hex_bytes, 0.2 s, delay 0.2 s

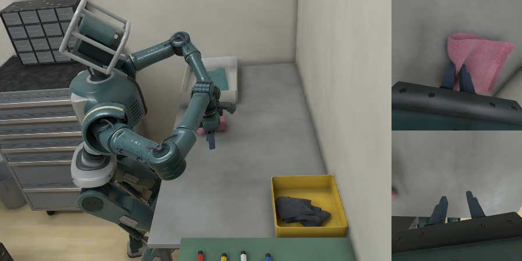R -44 812 1049, 0 100 -1, 18 -1 -98, 40. L -41 949 1332, -6 96 27, -18 -27 95, 12. Base. Camera 1769, -7 58 81, 99 12 0

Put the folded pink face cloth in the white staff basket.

800800800800800800A277ED8B87087F77FE804F0E800800800
